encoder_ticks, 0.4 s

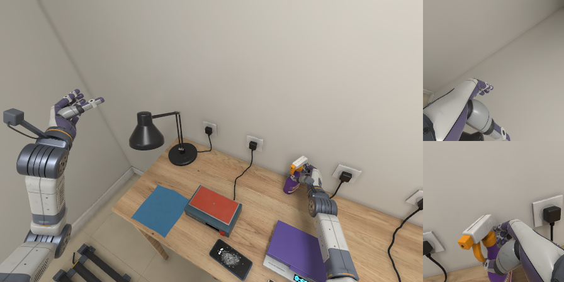R joints 30 39 -26 63 -130 13 -124, 738 -405 1022, 64 54 -55, 72 -68 17, 56, tips 15 17 125, 21 104 125, 4 72 125, -12 78 122, -28 76 109. L joints 43 28 -9 130 -2 -85 124, 595 281 1469, 93 -37 7, -38 -92 9, 96, tips 15 12 123, 21 -106 124, 4 -106 125, -13 -107 122, -28 -104 102. Torso joints 877. Camera 163 -174 1774, 68 16 -71, 17 -98 -7
2386,2496,1756,2760,570,2190,633,56,15,17,125,21,104,125,4,72,125,-12,78,122,-28,76,109,2535,2367,1941,3527,2024,1085,3454,96,15,12,123,21,-106,124,4,-106,125,-13,-107,122,-28,-104,102,877

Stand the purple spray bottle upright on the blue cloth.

2384,2490,1776,2772,536,2220,643,49,15,21,125,22,104,125,4,67,126,-12,69,122,-28,68,109,2534,2367,1942,3528,2024,1085,3454,96,15,12,123,21,-106,124,4,-106,125,-13,-107,122,-28,-104,102,877
